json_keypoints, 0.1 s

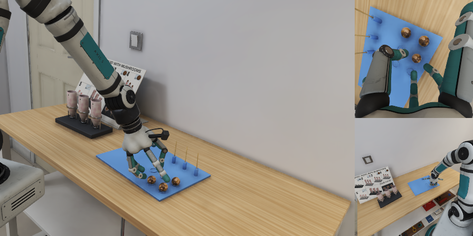R 412 -300 885, 22 -36 -91, -47 78 -42, 49, tips 0 -33 146, 112 -36 130, 19 27 147, -19 26 147, -113 -37 129. Base. Camera -402 -588 1372, 91 24 -34, 30 -95 11
{"arm": {"points": [385.8, -257.2, 993.7, 428.2, -327.1, 899.3, 395.7, -273.0, 870.2], "thumb": [0.0, -32.7, 146.3], "index": [111.8, -36.2, 130.2], "middle": [19.2, 26.7, 146.8], "ring": [-19.1, 26.5, 146.6], "little": [-113.1, -36.9, 128.8]}, "base": [0.0, 0.0, 0.000]}

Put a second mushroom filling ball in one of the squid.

{"arm": {"points": [386.4, -255.7, 994.1, 428.9, -325.8, 899.8, 396.2, -271.4, 870.5], "thumb": [0.0, -32.8, 146.3], "index": [112.1, -36.4, 129.9], "middle": [19.3, 27.1, 146.5], "ring": [-19.5, 27.4, 146.4], "little": [-112.5, -36.9, 129.1]}, "base": [0.0, 0.2, 0.000]}
